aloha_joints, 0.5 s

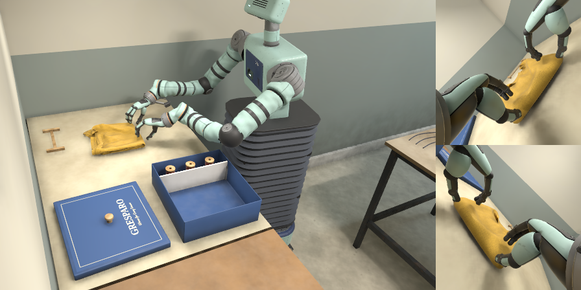R joints 33 20 -18 90 40 -51 15, 614 -108 46, 39 21 -90, 80 40 44, 30, tips 13 18 105, 18 61 105, 4 61 105. L joints 60 31 -68 93 18 -74 101, 592 22 48, 43 -7 -90, -89 15 -44, 30, tips 12 -18 104, 18 -61 105, 4 -61 105. Torso joints 239. Base. Camera 787 1393 923, -31 -78 -55, -95 31 8
[1.040, 0.533, -1.182, 1.621, 0.309, -1.291, 1.767, 0.38, 0.012, -0.018, 0.104, 0.018, -0.061, 0.105, 0.004, -0.061, 0.105, 0.572, 0.341, -0.312, 1.579, 0.693, -0.886, 0.256, 0.38, 0.013, 0.018, 0.105, 0.018, 0.061, 0.105, 0.004, 0.061, 0.105, 0.239, 0.000, 0.000, 0.000]

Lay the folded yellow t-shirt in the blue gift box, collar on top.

[1.034, 0.514, -1.223, 1.554, 0.251, -1.232, 1.798, 0.38, 0.012, -0.018, 0.104, 0.018, -0.061, 0.105, 0.004, -0.061, 0.105, 0.567, 0.333, -0.328, 1.520, 0.678, -0.812, 0.214, 0.38, 0.013, 0.018, 0.105, 0.018, 0.061, 0.105, 0.004, 0.061, 0.105, 0.239, 0.000, 0.000, 0.000]
